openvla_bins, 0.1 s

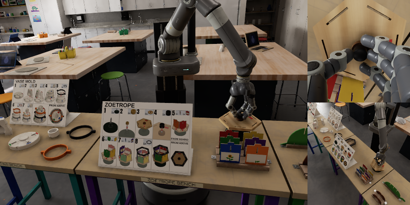R 441 55 1157, 7 91 41, 99 -10 6, 22, tips 0 -21 175, 30 12 175, 0 24 178, -30 13 175. Base. Camera 673, -7 -91 -40

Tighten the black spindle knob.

128 128 128 131 168 145 13 128 128 128 128 128 128 128 128 128 128 128 128 128 128 128
